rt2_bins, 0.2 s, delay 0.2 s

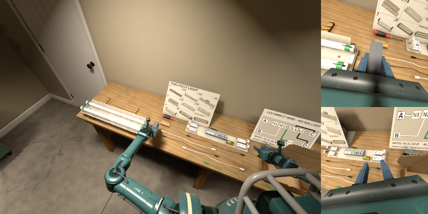R 473 -263 214, 74 4 -68, 7 -100 2, 34. L 598 409 132, 72 -21 -66, -27 -96 1, 33. Base. Camera 15 309 1050, 65 6 -76, 11 -99 1

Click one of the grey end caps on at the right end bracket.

0 128 128 128 128 128 128 176 136 146 128 128 128 128 255 128 128 128
